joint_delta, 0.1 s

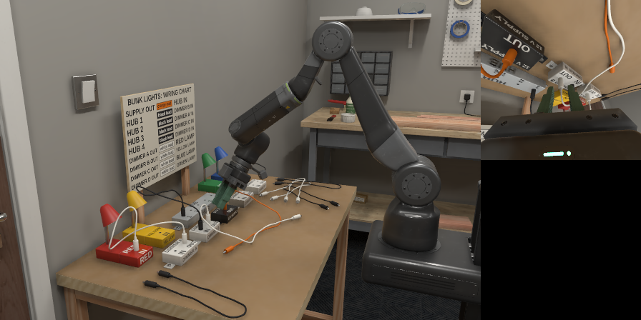R joints -4 40 87 44 35 -78, 611 85 89, 36 43 -83, -77 64 0, 27. Torso joints 425. Base. Camera 81 1183 567, 37 -89 -27, -92 -38 -1

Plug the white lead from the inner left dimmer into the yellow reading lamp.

R485452511334559654500 B500500500
